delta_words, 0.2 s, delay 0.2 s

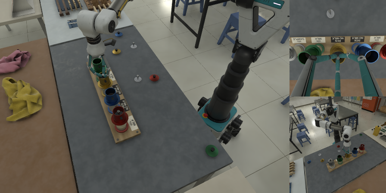R -223 699 702, 0 100 0, -13 0 -99, 9, tips 0 -10 199, 10 6 199, -10 6 200. Base. Camera 860, -1 78 62, 100 2 0

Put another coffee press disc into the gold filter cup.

R down 3 tipaway 0 close 9t500503499i494498498m509496497 B500500500
